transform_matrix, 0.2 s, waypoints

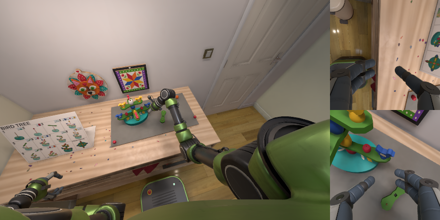R 651 -66 156, 54 17 -82, 56 -81 19, 40, tips 0 -29 146, 12 27 147, -12 28 147. L 294 529 121, 26 -1 -97, 97 -3 26, 39, tips 0 29 146, 12 -27 146, -12 -27 146. Base. Camera 105 -18 842, 58 -16 -80, -26 -97 0
right matrix: 0.631 0.559 0.538 0.651 0.566 -0.806 0.174 -0.066 0.531 0.195 -0.825 0.156; gripper: 0.040; thumb: 0.000 -0.029 0.146; index: 0.012 0.027 0.147; middle: -0.012 0.028 0.147
left matrix: 0.028 0.966 0.256 0.294 1.000 -0.026 -0.010 0.529 -0.003 0.256 -0.967 0.121; gripper: 0.039; thumb: 0.000 0.029 0.146; index: 0.012 -0.027 0.146; middle: -0.012 -0.027 0.146
base: 0.000 0.000 0.000

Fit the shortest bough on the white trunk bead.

right matrix: 0.906 0.285 0.314 0.648 0.268 -0.958 0.098 -0.084 0.329 -0.005 -0.944 0.136; index: 0.012 0.028 0.147; middle: -0.012 0.029 0.147
left matrix: 0.028 0.966 0.256 0.294 1.000 -0.026 -0.009 0.529 -0.002 0.256 -0.967 0.121; thumb: 0.000 0.029 0.145
base: 0.000 0.000 0.001
